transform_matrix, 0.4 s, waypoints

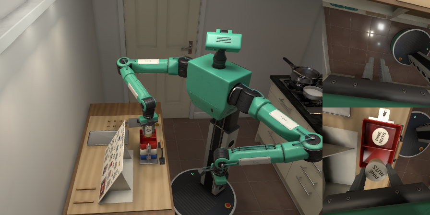R 443 -155 233, 0 -1 -100, -97 24 0, 49. L 439 398 241, 0 0 -100, -55 -83 0, 14. Base. Camera 1185 878 1308, -52 -64 -57, -78 62 2
right matrix: -0.238 -0.971 0.000 0.443 -0.971 0.238 -0.006 -0.155 0.006 -0.002 -1.000 0.233; gripper: 0.049
left matrix: 0.833 -0.553 0.001 0.439 -0.553 -0.833 -0.002 0.398 0.002 0.001 -1.000 0.241; gripper: 0.014
base: 0.000 0.000 0.000

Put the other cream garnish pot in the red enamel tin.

right matrix: -0.238 -0.971 0.001 0.443 -0.971 0.238 -0.002 -0.153 0.002 -0.002 -1.000 0.219; gripper: 0.047
left matrix: 0.833 -0.553 0.001 0.439 -0.553 -0.833 -0.001 0.397 0.001 0.000 -1.000 0.242
